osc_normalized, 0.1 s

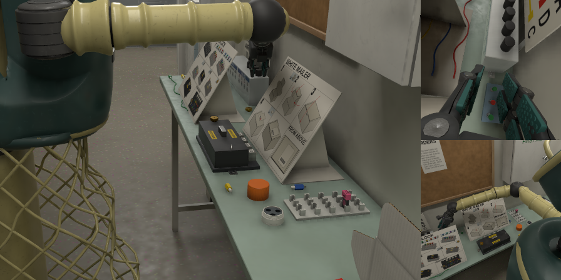R 703 425 1023, 7 57 -82, 100 -4 5, 33. Camera 317 -1484 1532, 10 92 -38, 99 -10 2

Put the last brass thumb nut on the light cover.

[-0.009, 0.023, -0.008, -0.013, 0.014, 0.043, 0.42]
